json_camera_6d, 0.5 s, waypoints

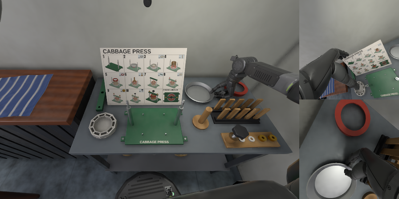R 380 -37 731, -63 39 67, 76 50 42, 14, tips 15 32 124, 24 61 126, 7 61 125, -9 40 66, -21 39 59. L -13 -232 264, -1 62 78, 16 77 -61, 96, tips 15 12 123, 21 -106 124, 4 -106 125, -13 -107 122, -28 -104 102. Base. Head -9 49. Camera 573, 0 -62 -78
{"right": {"position": [0.380, -0.037, 0.731], "rotation": [0.170, -0.773, 0.611, 0.756, 0.500, 0.423], "gripper": 0.014, "thumb": [0.015, 0.032, 0.124], "index": [0.024, 0.061, 0.126], "middle": [0.007, 0.061, 0.125], "ring": [-0.009, 0.040, 0.066], "little": [-0.021, 0.039, 0.059]}, "left": {"position": [-0.013, -0.232, 0.264], "rotation": [0.987, -0.119, 0.105, 0.159, 0.773, -0.614], "gripper": 0.096, "thumb": [0.015, 0.012, 0.123], "index": [0.021, -0.106, 0.124], "middle": [0.004, -0.106, 0.125], "ring": [-0.013, -0.107, 0.122], "little": [-0.028, -0.104, 0.102]}, "base": [0.000, 0.000, 0.000], "head": [-0.159, 0.855]}

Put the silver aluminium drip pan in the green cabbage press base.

{"right": {"position": [0.380, -0.038, 0.730], "rotation": [0.169, -0.773, 0.611, 0.756, 0.500, 0.423], "gripper": 0.000, "thumb": [0.015, 0.040, 0.124], "index": [0.024, 0.051, 0.126], "middle": [0.007, 0.052, 0.125], "ring": [-0.009, 0.040, 0.065], "little": [-0.021, 0.039, 0.059]}, "left": {"position": [-0.013, -0.232, 0.264], "rotation": [0.987, -0.119, 0.105, 0.159, 0.773, -0.614], "gripper": 0.096, "thumb": [0.015, 0.012, 0.123], "index": [0.021, -0.106, 0.124], "middle": [0.004, -0.106, 0.125], "ring": [-0.013, -0.107, 0.122], "little": [-0.028, -0.104, 0.102]}, "base": [0.000, 0.000, 0.000], "head": [-0.160, 0.855]}
